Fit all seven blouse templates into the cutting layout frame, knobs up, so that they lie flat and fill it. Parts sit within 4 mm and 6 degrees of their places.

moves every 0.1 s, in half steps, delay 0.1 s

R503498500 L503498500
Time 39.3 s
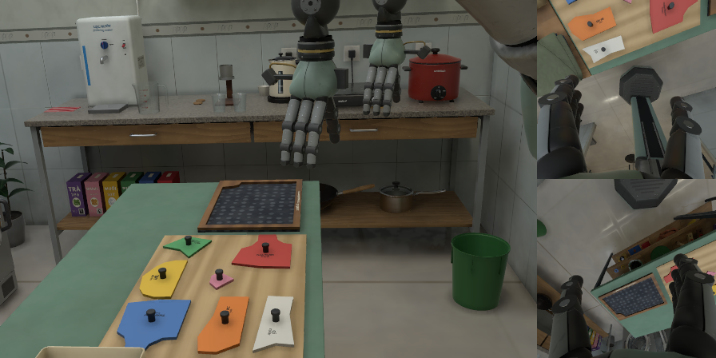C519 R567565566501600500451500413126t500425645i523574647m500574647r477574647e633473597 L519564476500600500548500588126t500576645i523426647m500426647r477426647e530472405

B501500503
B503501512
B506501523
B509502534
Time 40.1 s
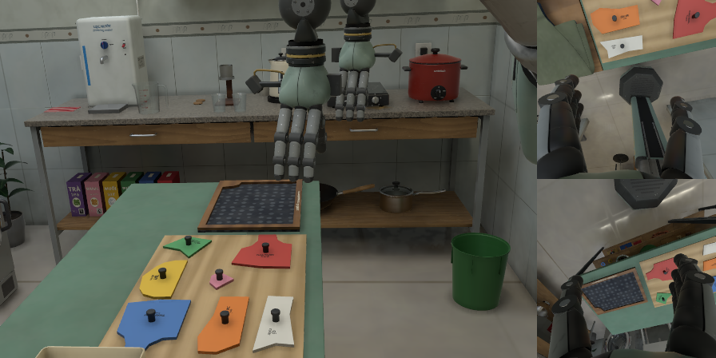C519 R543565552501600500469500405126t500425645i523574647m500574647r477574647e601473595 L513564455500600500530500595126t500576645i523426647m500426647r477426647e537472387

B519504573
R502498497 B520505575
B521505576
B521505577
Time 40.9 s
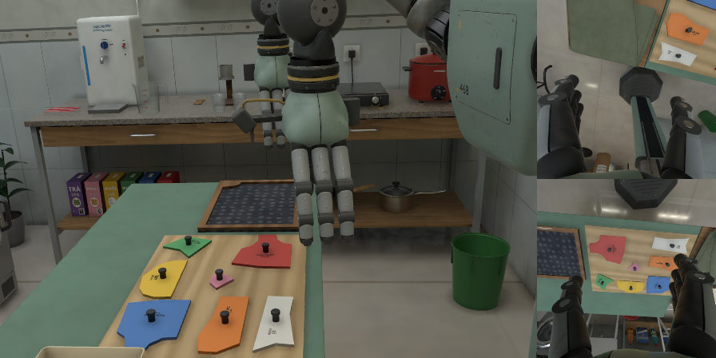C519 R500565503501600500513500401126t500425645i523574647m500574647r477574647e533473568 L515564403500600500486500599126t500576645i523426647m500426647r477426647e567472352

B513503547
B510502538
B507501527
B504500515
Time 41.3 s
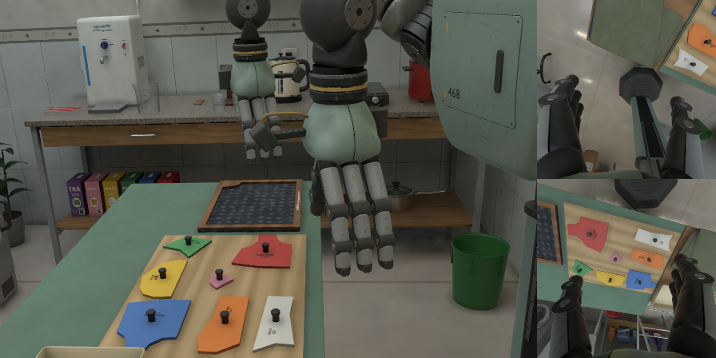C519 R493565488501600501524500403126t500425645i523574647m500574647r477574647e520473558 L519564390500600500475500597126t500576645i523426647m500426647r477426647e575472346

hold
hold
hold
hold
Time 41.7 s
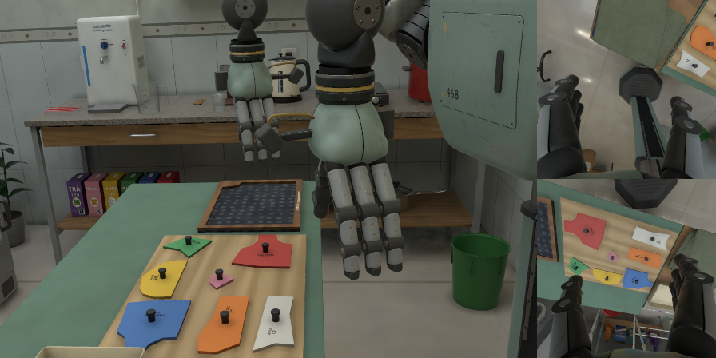C519 R492565487501600500526500403126t500425645i523574647m500574647r477574647e517473555 L520564389499600500474500596126t500576645i523426647m500426647r477426647e577472345

hold
R504508495500492500500t500501500i500499500m500499500r500499500 L506500489500498500500
R504518491500484500500t500504500i500496500m500496500r500496500 L511498478500496500500
R508530483500470500500t500508500i500492500m500492500r500492500 L521498458500492500500
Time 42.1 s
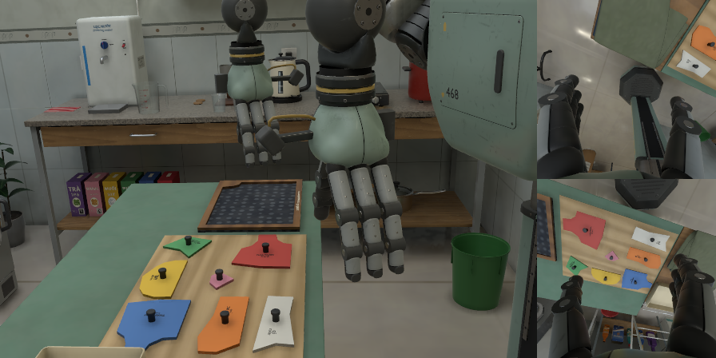C519 R492566486501600500530500405126t500425645i523573647m500573647r477573647e517473555 L520564387500600500473500596126t500576645i523426647m500426647r477426647e578473345

R508544476500456500500t500510500i500490500m500490500r500490500 L529498442500488500500
R511560466500444503500t500510500i500490500m500490500r500490500 L532498434500486500500
R510572460500434503500t500508499i500490499m500490499r500490499e467518447 L528498436500486500500
R510576460500430500500t500507499i500489499m500489499r500489499e466520442 L521498453500490500500
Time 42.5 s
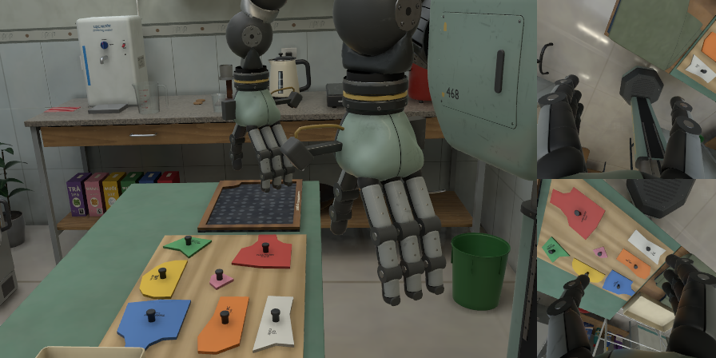C519 R494580478500600501567501426104t500437646i523559647m500559647r477559647e510477545 L527564373500600501463499593126t500576645i523426647m500426647r477426647e589478336

R510576460500428500500t500506500i500489500m500489500r500489500e465526441 L515500471497494500500
R512576461499428502500t500507500i500489500m500489500r500489500e466532439 L507498490
R511578463499428502500t500507500i500489500m500489500r500489500 L504498501
R509578462499428502500t500509500i500489500m500489500r500489500e464556448
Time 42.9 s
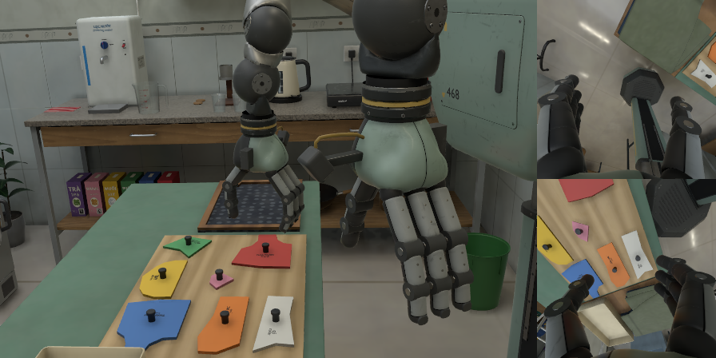C519 R496595470500600501594500465087t500443645i523548647m500548647r477548647e504481535 L528564369499600500461500592126t500576645i523426647m500426647r477426647e592479335

R511576463500428500500t500509500i500488500m500488500r500488500e467560447 L502498501
R511578466500428500500t500510500i500488500m500488500r500488500e474550448
R507576470499432502500t500510500i500488500m500488500r500488500e478556453
R506570482499440502500t500510500i500488500m500488500r500488500e479562472
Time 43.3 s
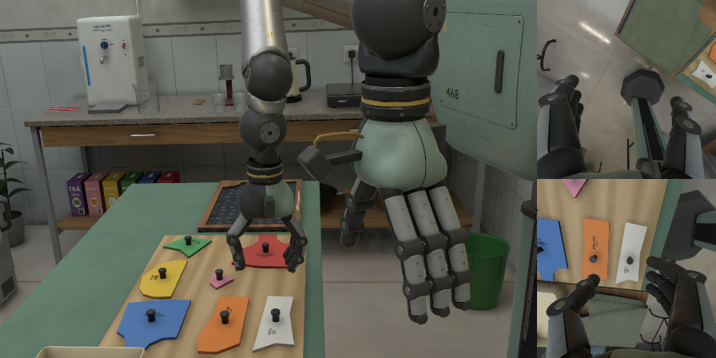C519 R498613462500600501598500519064t500452645i523535647m500535647r477535647e498492522 L528564369499600499461500592126t500576645i523426647m500426647r477426647e592479335

R503558492500450500500t500510500i500495500m500495500r500495500
R503540500500464500500t500510500i500495500m500495500r500495500
R502524501499478502500t500511500e494526498
R503512502497490500500t500512499
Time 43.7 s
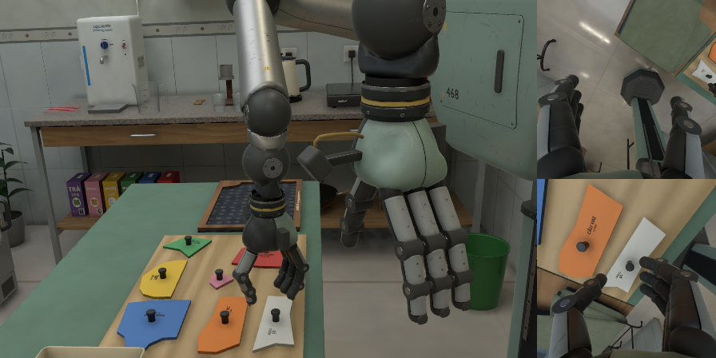C519 R499624460500600501586500551046t500463645i523526647m500526647r477526647e495502517 L528564369499600499461500592126t500576645i523426647m500426647r477426647e592479335

R500502503t500505499i500497500m500497500r500497500
R500498503500500500500t500515496i500491498m500491498r500491498
Rt500502500i500499500m500499500r500499500
Rt500504500i500499500m500499500r500499500
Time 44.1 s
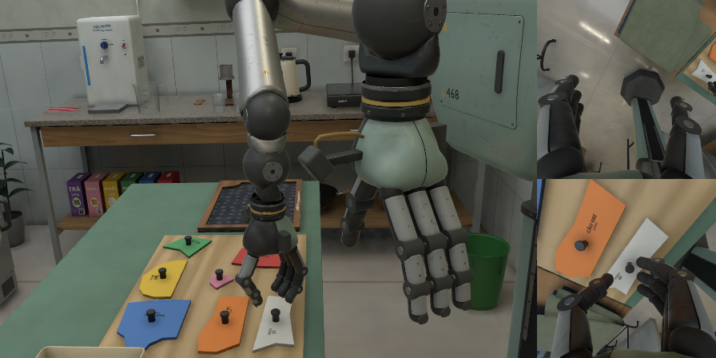C519 R499625460500600500585500553027t500476643i523520646m500520646r477520646e494505518 L528564369499600499461500592126t500576645i523426647m500426647r477426647e592479335

Rt500498502i500504501m500504501r500504501
Rt500499501
hold
R503498502 L502496504
Ri500501500m500501500r500501500 L504496505
hold
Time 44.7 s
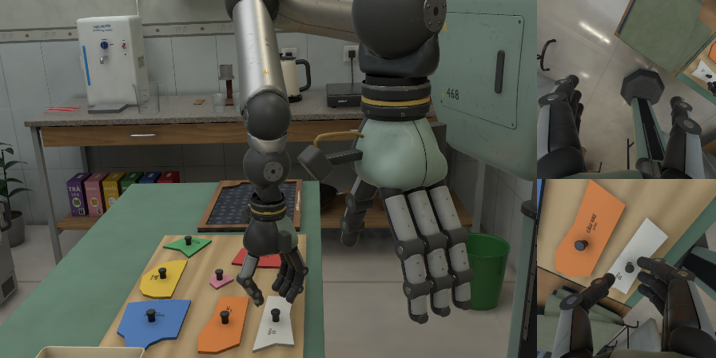C519 R499625460500600500585500553032t500474645i523524647m500524647r477524647e494504518 L528564369500600499461500592126t500576645i523426647m500426647r477426647e592479335

R502498504
hold
hold
R502504501
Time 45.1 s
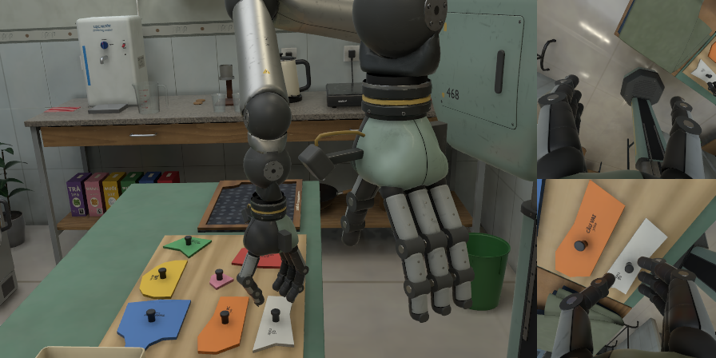C519 R499625460500600500585500553032t500474645i523524647m500524647r477524647e494504518 L529564369499600499461500592126t500576645i523426647m500426647r477426647e592479335

R503510502
R506518502
R506524502e493534502
R503530502e491548508
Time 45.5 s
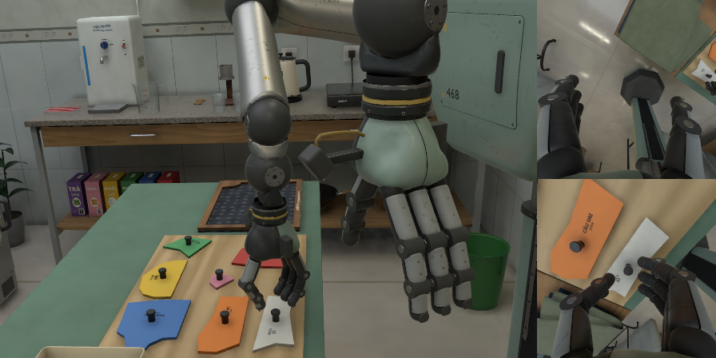C519 R500628460500600500585500553033t500474645i523524647m500524647r477524647e494506517 L529564369499600499461500592126t500576645i523426647m500426647r477426647e592479335

R502530504500500497500e493550510
R503522502e496540509
R502512501e497528510
R502504501
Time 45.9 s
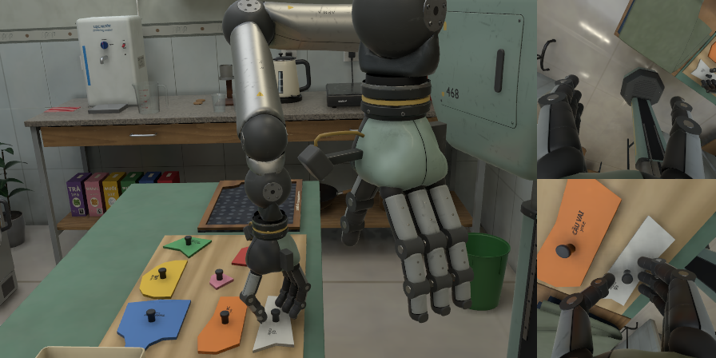C519 R500634460502600500585499553033t500474645i523524647m500524647r477524647e492516519 L528564370500600499461500592126t500576645i523426647m500426647r477426647e592479335

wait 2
Rt500502500i500498500m500498500r500498500
Rt500505500i500495500m500495500r500495500
Rt500509500i500491500m500491500r500491500
Rt500511500i500489500m500489500r500489500
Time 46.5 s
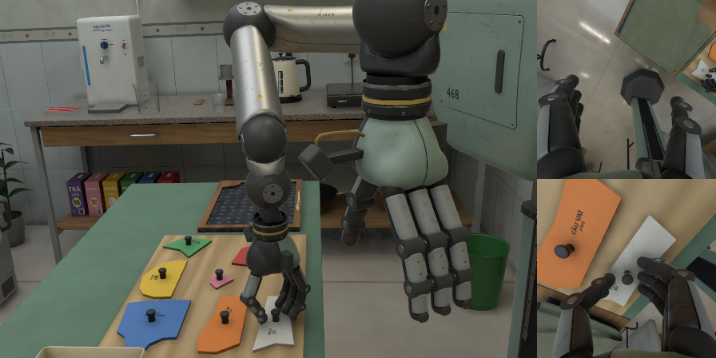C519 R500634460502600500585499553028t500476645i523522647m500522647r477522647e492517520 L529564369499600499461500592126t500576645i523426647m500426647r477426647e592479335

Rt500503499i500498499m500498499r500498499
Rt500501500i500499500m500499500r500499500
Rt500501500i500498500m500499500r500498500
Rt500502500i500499500r500499500
Rt500506498i500497499m500497499r500497499
Rt500502500i500498500m500497500r500498500
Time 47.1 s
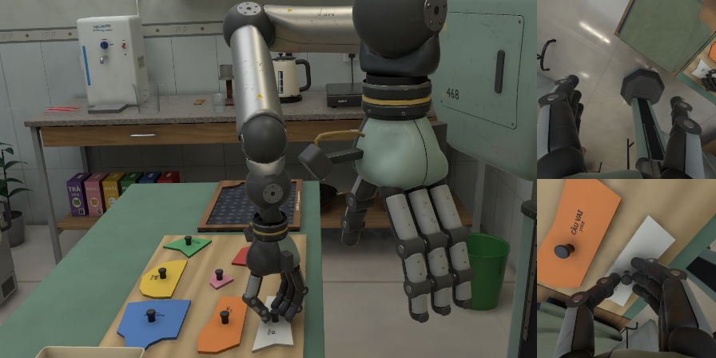C519 R500634460502600500585499553014t500484645i523514646m500515647r477514646e492517520 L529564369499600499461500592126t500576645i523426647m500426647r477426647e592479335

Ri500499500m500498499r500499500
Rt500504499i500498500m500496499r500498500
hold
R503490502t500505498m500496499
R503480502i500498500m500495499r500498500
R502466501
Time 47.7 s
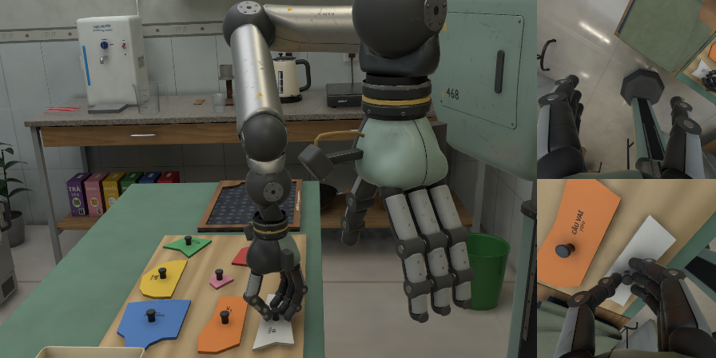C519 R500633460501600500585499553013t500485645i523512646m500515647r477512646e492517520 L528564369499600499461500592126t500576645i523426647m500426647r477426647e592479335

R502456501
R502460501t500504499m500494498
R500472503
hold
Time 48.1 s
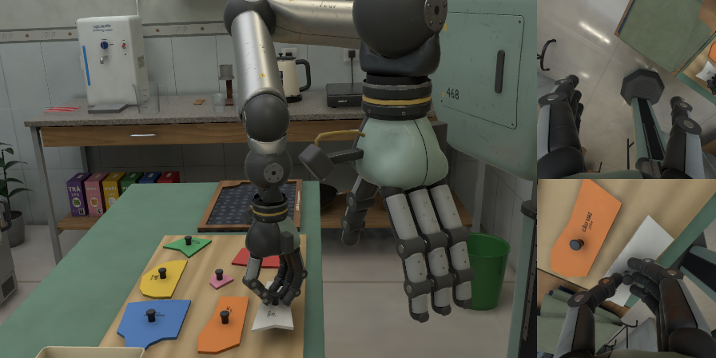C519 R500625460501600500585499553012t500485644i523511646m500516647r477511646e493511522 L529564369499600499461500592126t500576645i523426647m500426647r477426647e592479335

R502496501
hold
R502498501
R500496503
R503488510500502500500
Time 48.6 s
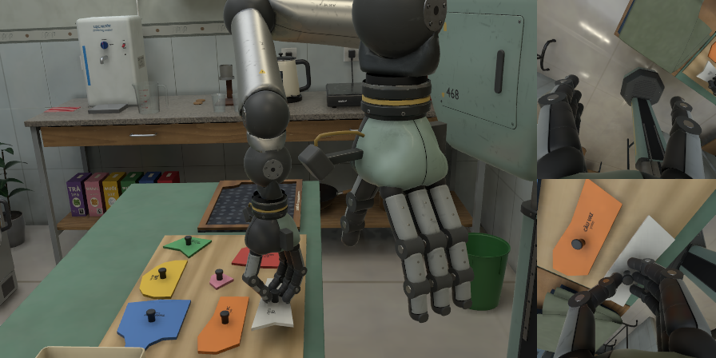C519 R500624460502600500585499553012t500485645i523511646m500515647r477511646e493511522 L529564369499600499461500592126t500576645i523426647m500426647r477426647e592479335

R504478521500506500500
R505476546500518500500
R507480573500532500500
R509488597498548499500e518494596
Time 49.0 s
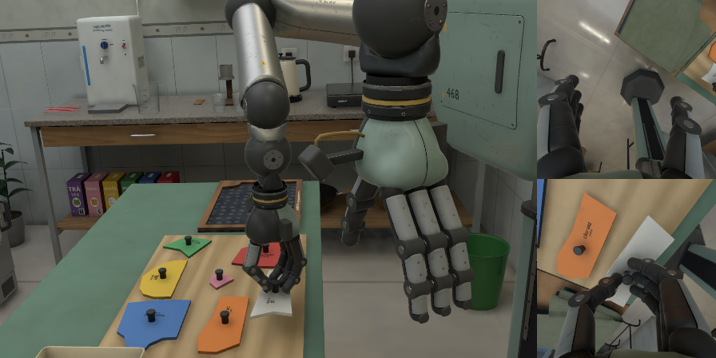C519 R500621465501600500588499547012t500485645i523511646m500515647r477511646e494509528 L529564369499600500461500592126t500576645i523426647m500426647r477426647e592479335

R510494613498562499500
R511498611498570499500
R512498604500572497500
R512500600500574497500e551530611
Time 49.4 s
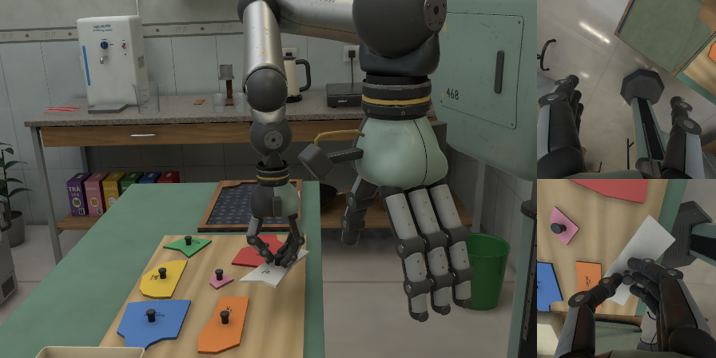C519 R501619488501600499600499505012t500485645i523511646m500515647r477511646e499509552 L529564370499600499461500592126t500576645i523426647m500426647r477426647e592479335

R512500594500572497500e559534605
R508500592500572500500m500493498
R508498586500572500500
R509498584498572499500
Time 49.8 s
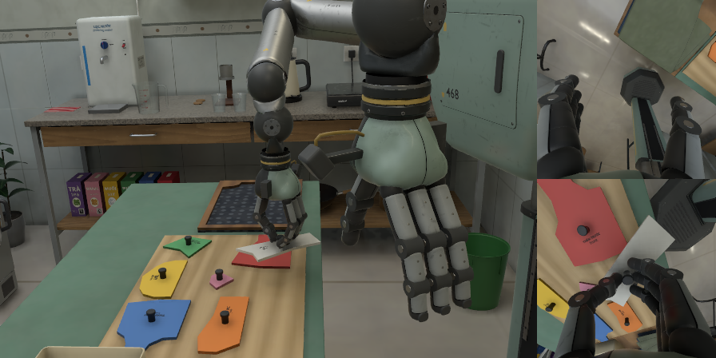C519 R502619509502600497587497450012t500485645i523511646m500515647r477511646e512515577 L529564370500600499461500592126t500576645i523426647m500426647r477426647e592479335

R509500584498574499500
R510500583500572500500
R509498584500574500500
R506498585498574499500
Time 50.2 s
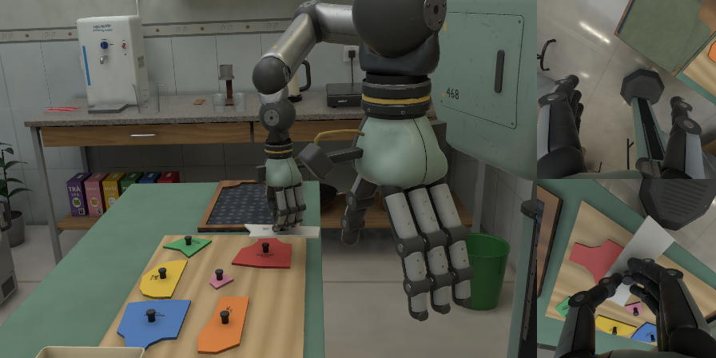C519 R504619530500600496541496409012t500485645i523511646m500515647r477511646e535522597 L529564370499600499461500592126t500576645i523426647m500426647r477426647e592479335

R508500586498574499500
R509500587500572500500
R508500592500572500500
R509500597500572500500
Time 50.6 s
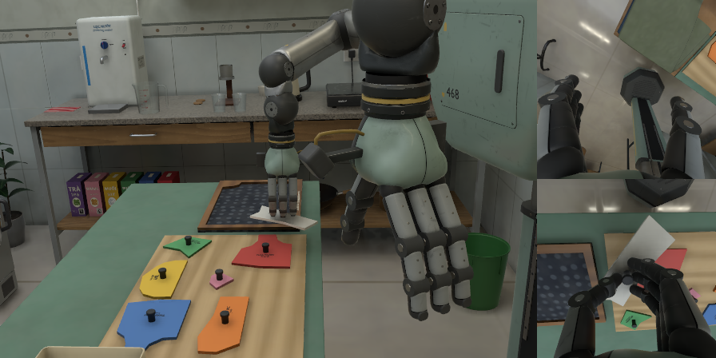C519 R505619550498600495485495401012t500485645i523511646m500515647r477511646e556528606 L528564370499600499461500592126t500576645i523426647m500426647r477426647e592479335

R510500603500572500500e582508517
R511504608500570500500e572492511
R510510610502566501500e560484507
R507524593502554501500e540494503
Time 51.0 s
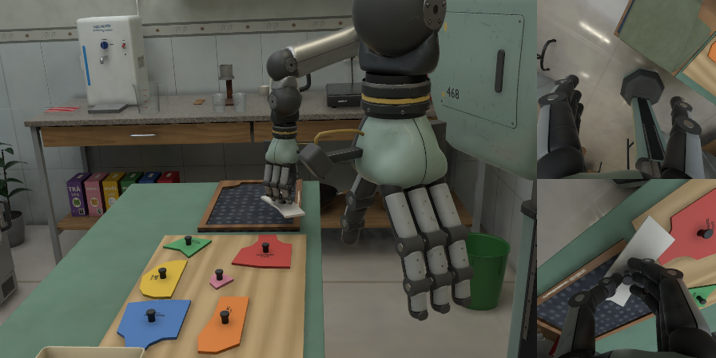C519 R506620570496600496441494420012t500485645i523511646m500515647r477511646e570528608 L529564370499600499461500592126t500576645i523426647m500426647r477426647e592479335

R507536570502538501500
R503536535502520501500
R503530510
R503516500
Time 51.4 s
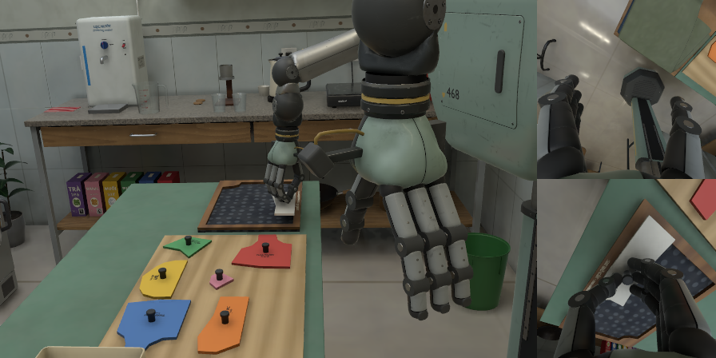C519 R507627586495600498419494441012t500485645i523511646m500515647r477511646e575528609 L528564370500600499461500592126t500576645i523426647m500426647r477426647e592479335

hold
hold
hold
hold
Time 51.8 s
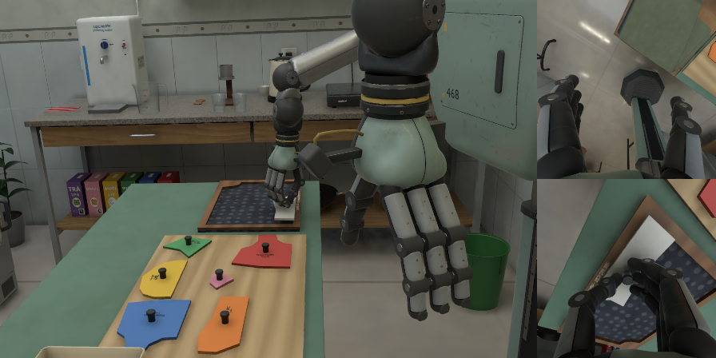C519 R507629586494600498419495441012t500485645i523511646m500515647r477511646e575527609 L528564370500600499461500592126t500576645i523426647m500426647r477426647e592479335

hold
hold
hold
R501496496
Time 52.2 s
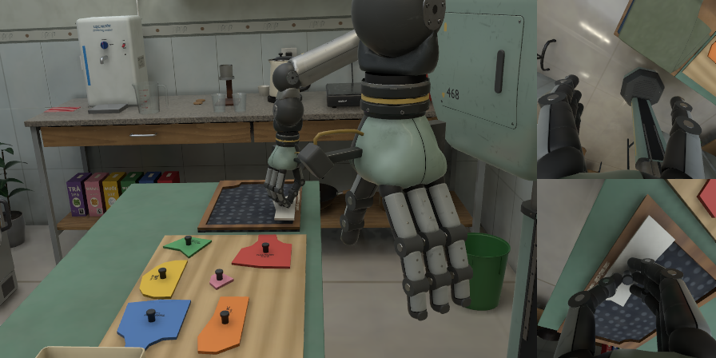C519 R507629586494600498419494441012t500485645i523511646m500515647r477511646e575527609 L528564370500600499461500592126t500576645i523426647m500426647r477426647e592479335

Rm500492497
hold
hold
R496502502
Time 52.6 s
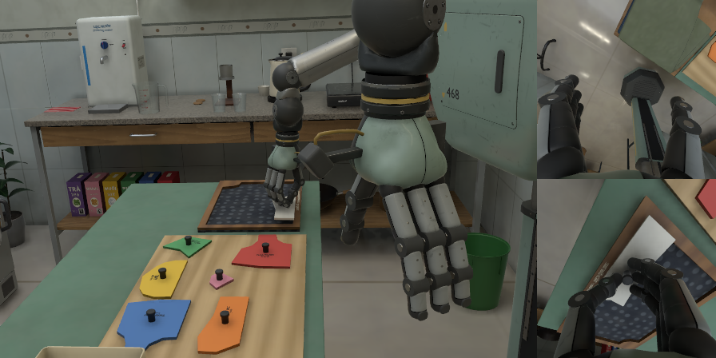C519 R507629586494600498419494441012t500485645i523511646m500515647r477511646e575527609 L528564370500600499461500592126t500576645i523426647m500426647r477426647e592479335

R492504507
R495506506500502500500
R499510502
R501510498
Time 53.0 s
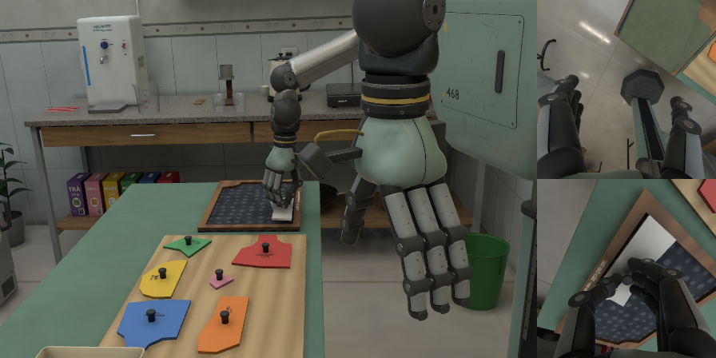C519 R505631587494600498419494442012t500485645i523511646m500515647r477511646e573527608 L528564370500600499461500592126t500576645i523426647m500426647r477426647e592479335

R504510498
R505506496
R506504495
R506502495
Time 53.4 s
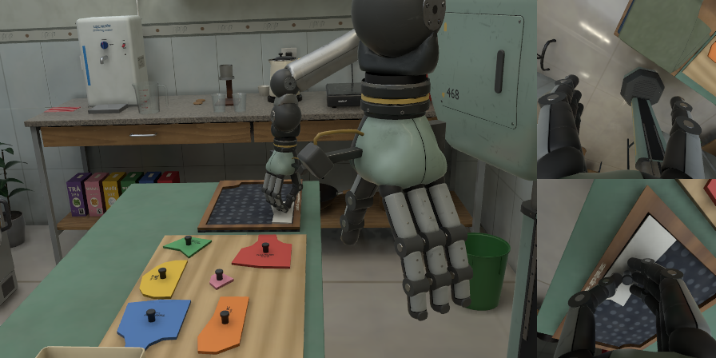C519 R505633587494600498419494442012t500485645i523511646m500515647r477511646e572527608 L528564370500600499461500592126t500576645i523426647m500426647r477426647e592479335

R505502496
hold
hold
hold
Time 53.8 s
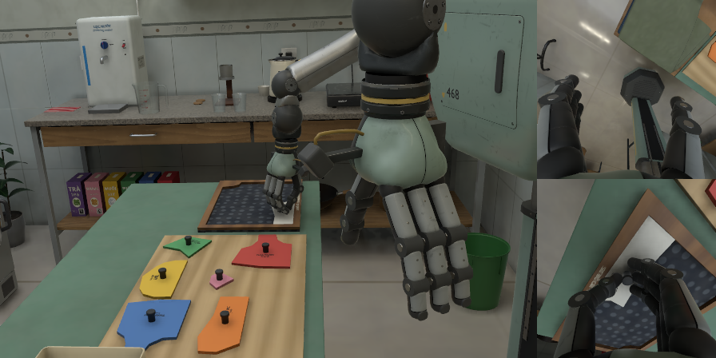C519 R506634586494600498419494442012t500485645i523511646m500515647r477511646e572527608 L528564370500600499461500592126t500576645i523426647m500426647r477426647e592479335

hold
hold
hold
hold
Rt500502500m500496499
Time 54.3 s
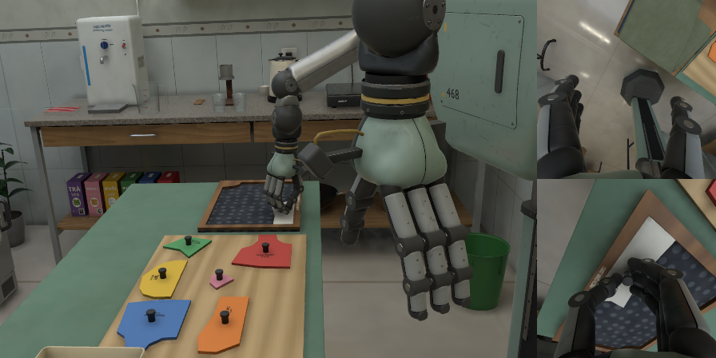C519 R506634586494600498419494442011t500485645i523511646m500515647r477511646e572527608 L528564370500600499461500592126t500576645i523426647m500426647r477426647e592479335

R503498500t500499500m500500501
Ri500501500m500501500r500501500
Rt500499500
Rt500499500i500502500m500501499r500502500
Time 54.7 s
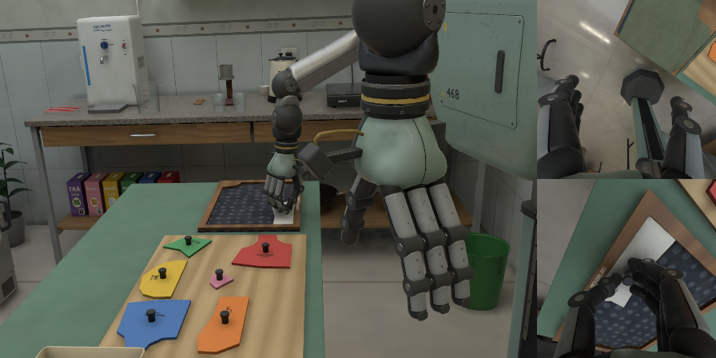C519 R506634586494600498419494442014t500484645i523511646m500516648r477511646e572527608 L528564370500600499461500592126t500576645i523426647m500426647r477426647e592479335

Rt500498500i500502500r500502500
Rt500495500i500506500m500505499r500506500
Rt500493500i500509500m500507499r500509500
Rm500505500
